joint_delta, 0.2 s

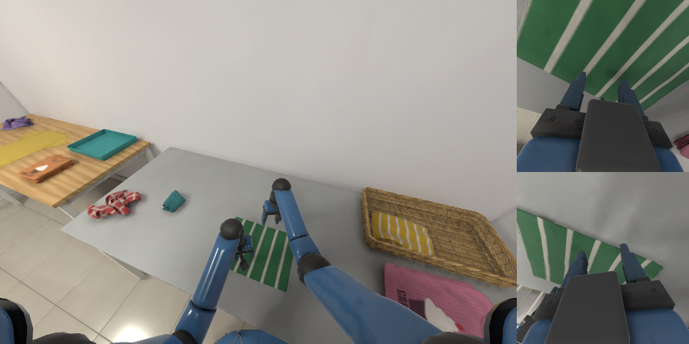R joints -13 31 71 11 -106 5, 582 -59 855, -11 17 -98, 17 -97 -19, 58. L joints -21 2 113 6 -110 32, 420 58 854, 5 -13 -99, 15 -98 13, 57. Torso joints 668. Base. Head 0 42. Camera 114 0 1600, 74 0 -67, 0 -100 0

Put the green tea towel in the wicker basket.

R497500501497500520500 L493497504495499490500 E500501
